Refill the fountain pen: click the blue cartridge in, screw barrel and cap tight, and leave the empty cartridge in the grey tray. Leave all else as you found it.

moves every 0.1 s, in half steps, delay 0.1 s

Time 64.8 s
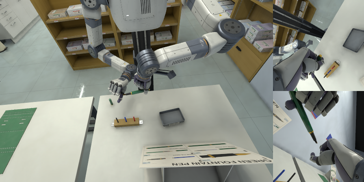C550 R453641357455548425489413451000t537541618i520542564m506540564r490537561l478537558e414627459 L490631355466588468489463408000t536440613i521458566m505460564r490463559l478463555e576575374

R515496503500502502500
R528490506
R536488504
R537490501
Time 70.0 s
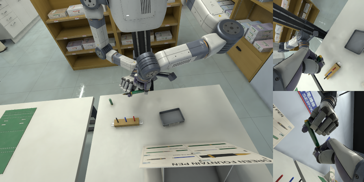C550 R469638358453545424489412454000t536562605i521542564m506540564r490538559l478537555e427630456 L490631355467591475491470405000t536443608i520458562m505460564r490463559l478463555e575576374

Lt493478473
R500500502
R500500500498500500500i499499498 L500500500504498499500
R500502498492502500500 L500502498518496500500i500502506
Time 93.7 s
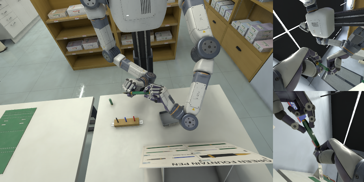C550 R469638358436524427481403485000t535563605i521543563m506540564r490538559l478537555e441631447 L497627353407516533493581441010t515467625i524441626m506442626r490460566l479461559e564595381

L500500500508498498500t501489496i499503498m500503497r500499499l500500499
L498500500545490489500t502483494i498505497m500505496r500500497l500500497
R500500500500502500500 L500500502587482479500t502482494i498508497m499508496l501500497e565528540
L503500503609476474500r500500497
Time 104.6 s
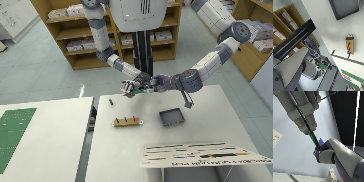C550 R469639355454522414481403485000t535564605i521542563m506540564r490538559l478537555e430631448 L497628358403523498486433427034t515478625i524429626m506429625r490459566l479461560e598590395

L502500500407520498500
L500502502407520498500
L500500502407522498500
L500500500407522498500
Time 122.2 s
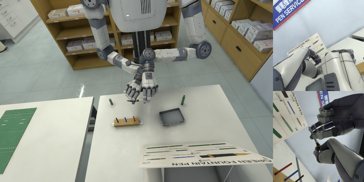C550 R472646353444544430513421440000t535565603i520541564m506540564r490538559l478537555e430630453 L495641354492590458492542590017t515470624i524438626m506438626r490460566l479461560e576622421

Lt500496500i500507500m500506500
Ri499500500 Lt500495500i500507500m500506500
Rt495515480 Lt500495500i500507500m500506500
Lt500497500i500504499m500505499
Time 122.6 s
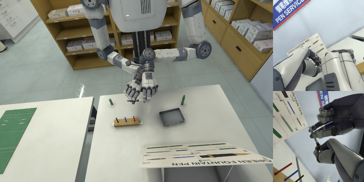C550 R472646353444544430513421440000t535565603i521542564m506540564r490538559l478537555e430630453 L495641354492590458492542590005t515465625i524445626m507445626r490460566l479461560e576622421

Lt500493498i499505498m499503498r500500499l500500499
L500502500t501485494i498507496m499505496r500500497l501500497
Lt502480492i497509496m499507495
Lr500500497l501499497
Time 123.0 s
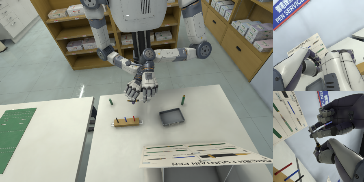C550 R472646353444544430513421440000t535565603i521542564m506540564r490538559l478537555e430630453 L495641354492590457492542590002t515464624i524447626m506447625r490460564l479461558e576622421

Li497511496m499509496r500500497l501500497
Ri499499499 Ll500500498
Lr500500497l500500498
hold
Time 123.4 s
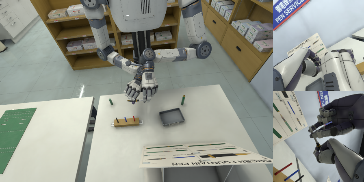C550 R472646353444544430513421440000t535565603i520542563m506540564r490538559l478537555e430630453 L495641354492590457492542590001t515463624i523447626m505447625r490460561l479461555e576622421

L502500500r500499497l500499498
L506500501
L513500501
Rt494515481 L519502502r499499498l500499498
R496500499 L527502500e527490500
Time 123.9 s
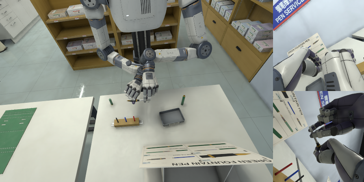C550 R472646353444544430513421440000t535565603i520542563m506540564r490538559l478537555e430630453 L496641354491590457492542590001t516464624i523447626m505447625r490459558l479460553e577622422

Ri500499500 L531502501502502500500
L549502500517512494500t502481493m500508496r500498499l500499500
L576498500537530485500
Ri500501500 L594486496551542479500e609410457
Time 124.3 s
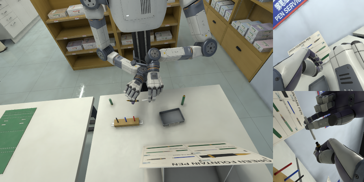C550 R471646353444544430513421440000t534565604i521541564m506540564r490538559l478537555e430631453 L503642355492592462496538593001t515463624i523447626m505447625r490458556l478459551e585618422

L596474497554544479500e603394448
Rt496515480 L574470499544534485500
Ri499500500 L535482500523518492500
L507494502
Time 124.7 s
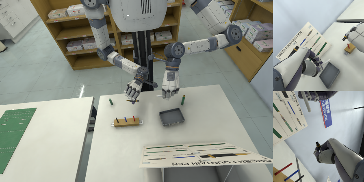C550 R472646353444544430513421440000t534565604i521542563m506540564r490538559l478537555e430630453 L522638355499600497525503597001t515463624i523447626m505447625r490457556l478458551e605600414

hold
hold
Ri499499500
hold
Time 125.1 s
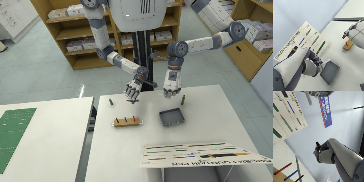C550 R471646353444544430513421440000t535565603i521542563m506540564r490538559l478537555e430630453 L523638356501600500528500596001t515463624i523447626m505447625r490457556l478458551e606598413

hold
hold
L538502495499478504500
L574510490498456507500
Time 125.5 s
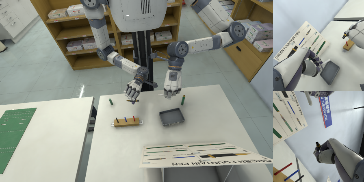C550 R472646353444544430513421440000t535565603i521542564m506540564r490538559l478537555e430630453 L523638356501600500528500596001t515463624i523447626m505447625r490457556l478458551e606598413

L565548486499444504500t501482493
L529588483502446500500
Rt495515481 L502612483503458497500e449556508
L495618487503474497500e454546507
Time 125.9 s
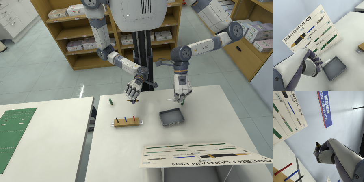C550 R472646353444544430513421440000t535565603i521542564m506540564r490538559l478537555e430630453 L534647353498600499493501600001t514463624i523447626m505447625r490457556l478458551e606603420

L494618491501486498500e464536511
L498610499
L500570502
Ri499500499 L500528502
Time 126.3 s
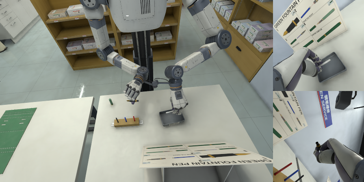C550 R471646353444544430513421440000t535565604i521542564m506540564r490538559l478537555e430630453 L533671351499600501480499598001t514463624i523447626m505447625r490457556l478458551e598611422

L498502499
hold
hold
hold
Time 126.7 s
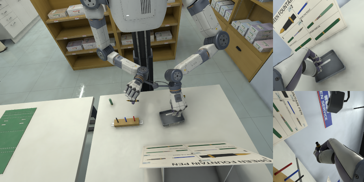C550 R471646353444544430513421440000t535565604i520542563m506540564r490538559l478537555e430630453 L533674351499600500480499598001t514463624i523447626m505447625r490457556l478458551e597612422

hold
L500514500
L500528500
L498536500
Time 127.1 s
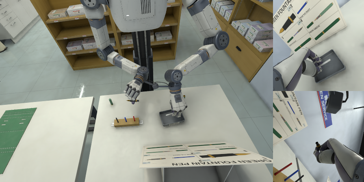C550 R472646353444544430513421440000t535565604i520542563m506540564r490538559l478537555e430630453 L533676351499600500480500598001t514463624i523447626m505447625r490457556l478458551e597612423

L500534500
L500522502
Rt496515480
hold
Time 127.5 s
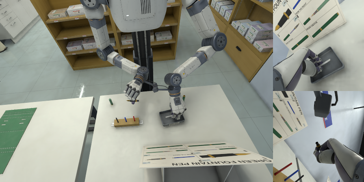C550 R472646353444544430513421440000t535565604i520542563m506540564r490538559l478537555e430630453 L533682351499600500480500598001t514463624i523447626m505447625r490457556l478458551e595614424

L500500500
hold
Ri499500500
Ri499500500 L500504500
Ri500500501 L500508500
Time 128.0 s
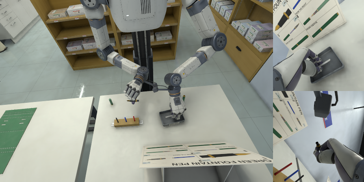C550 R471646353444544430513421440000t535565603i520542563m506540564r490538559l478537555e430630453 L533682351499600500480500598001t514463624i523447626m505447625r490457556l478458551e595614424

Ri500499500 L500510500
Ri500499500 L500510500
Ri499500500 L500510500
L500500500
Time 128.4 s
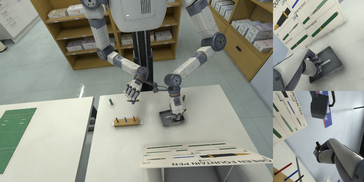C550 R472646353444544430513421440000t535565603i521542564m506540564r490538559l478537555e430630453 L533683351499600500480500598001t514464624i523448626m505447625r490457556l478458551e594614424

hold
Rt495515480
L500500500
Ri500500499
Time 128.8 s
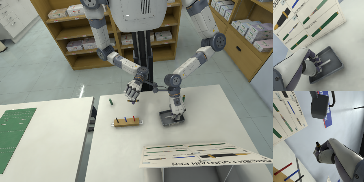C550 R472646353444544430513421440000t535565603i520542564m506540564r490538559l478537555e430630453 L533683351499600500480500598001t514464624i523448626m505447625r490457556l478458551e594614424

hold
Lt501489497i499506498m500504498
Lt500499500i500501500m500501500
Lt500502500i500498500m500498500
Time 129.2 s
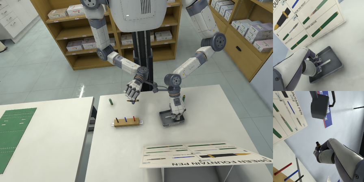C550 R472646353444544430513421440000t535565603i521542563m506540564r490538559l478537555e430630453 L533683351499600500480500598002t514464624i523448626m505447625r490457556l478458551e594614424

Ri499500500 Lt500503500i500496500m500496500
L500492500t500508499i501488499m500489499r500501502l500501501
L500476500t501511499i501481500m500487499r500502504l501502503
L500450500t501506500i500489500m500491500r500503505l501502506
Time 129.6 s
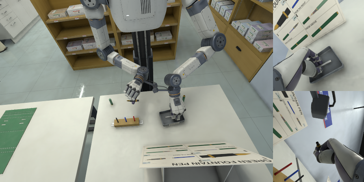C550 R472646353444544430513421440000t535565603i521542563m506540564r490538559l478537555e430630453 L533683351499600500480500598011t514468624i523443626m505442625r490457556l478458551e594614424

L500420500t501501501i500497500m501496501r500501506l500500504
L500398498l500500502e525476484
L500390500r500499503l500500502e523474478
Ri499499500 L500410500t500499500r500500502e516478480
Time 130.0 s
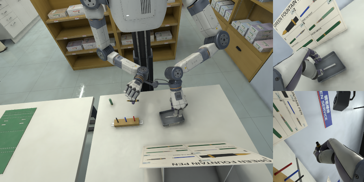C550 R472646353444544430513421440000t535565603i521542563m506540564r490538559l478537555e430630453 L533668351499600500480500598026t515474625i524433625m506433626r490459563l478460556e598611422

L500452500r500500502
Ll500500501
Lr500501501
hold
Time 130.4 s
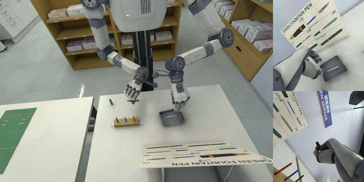C550 R471646353444544430513421440000t535565603i521542564m506540564r490538559l478537555e430630453 L533656351499600500480500598025t515473625i524433625m506433626r490459565l478460559e600608420

Rt494515480 Lt500501500i500499501m500501499
Lt500508501i499490502m499506496
Lt500521502i497476502m499521478
Ri499500500 Lt500532500i494468499m499523462l501501501
Lt500530497i493473496m502514459
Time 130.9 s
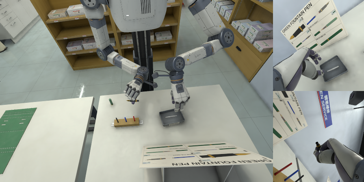C550 R472646353444544430513421440000t534565604i521542564m506540564r490538559l478537555e430630453 L533656351499600500480500598035t515482626i523421628m504442618r490460566l478460559e600608420

Lt500519496i494485496m501503473
Lm500500488
Li499498499m500500495
Ri500501499 Lm500500498
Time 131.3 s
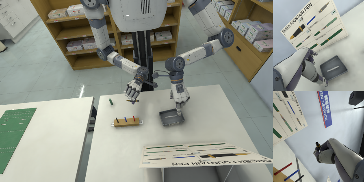C550 R472646353444544430513421440000t534565604i520542564m506540564r490538559l478537555e430630453 L533656351499600500480500598070t515511623i515396624m506457576r490460566l479461560e600608420

hold
Rt495515480
hold
hold
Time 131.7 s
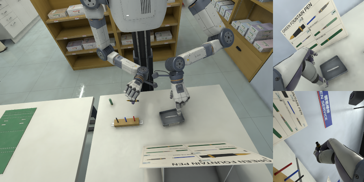C550 R472646353444544430513421440000t534565604i521543563m506540564r490538559l478537555e430630453 L533656351499600500480500598070t515512623i515397625m506457574r490460566l479461560e600608420

Ri499499500
hold
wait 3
Rt496515480
hold
